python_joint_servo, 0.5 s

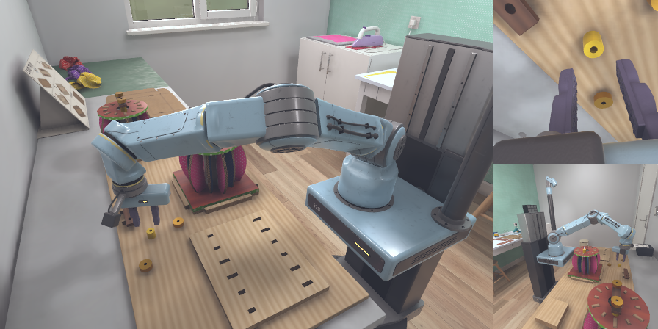R joints -20 63 -61 77 31 85 41, 667 -98 70, 0 0 -100, -94 34 0, 33. Torso joints 447. Base. Camera 677 475 540, -38 -76 -53, -89 45 0
arm.servo_j([-0.356, 1.103, -1.069, 1.346, 0.541, 1.481, 0.720])
arm.gripper.move(0.033)
torso.move(0.447)
base.move(0.000, 0.000, 0.000)

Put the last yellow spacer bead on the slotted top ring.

arm.servo_j([-0.353, 1.131, -1.050, 1.376, 0.592, 1.425, 0.713])
